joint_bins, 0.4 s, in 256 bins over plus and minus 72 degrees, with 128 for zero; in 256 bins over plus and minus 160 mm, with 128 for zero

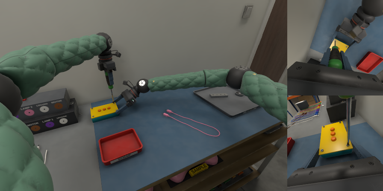R joints 91 35 -99 86 -38 34 -60, 912 23 32, 14 87 -47, 99 -16 0, 100. L joints 110 16 -104 65 111 -90 -38, 953 18 182, 0 0 -100, -100 -9 0, 29. Torso joints 456. Base. Camera 267 210 487, 74 -44 -51, -53 -85 -4

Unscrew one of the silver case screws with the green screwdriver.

128 128 128 128 128 128 128 203 132 127 120 127 135 131 210 24 127 128 128 128
